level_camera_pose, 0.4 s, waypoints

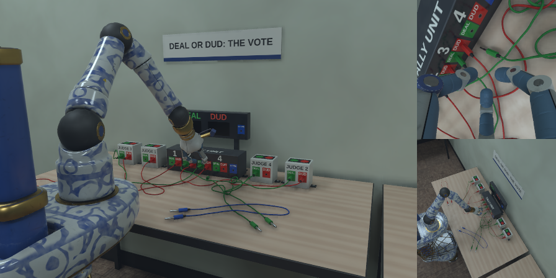R -44 375 1342, 25 78 58, -29 63 -72, 26, tips 0 -21 147, 18 11 147, -18 10 147. Base. Camera 489, 0 21 98, 100 2 0
R489594585525578558471563428026t500500500i500500500m500500500 B500500500

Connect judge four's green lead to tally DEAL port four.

R497611598508577563492563423026m500501500
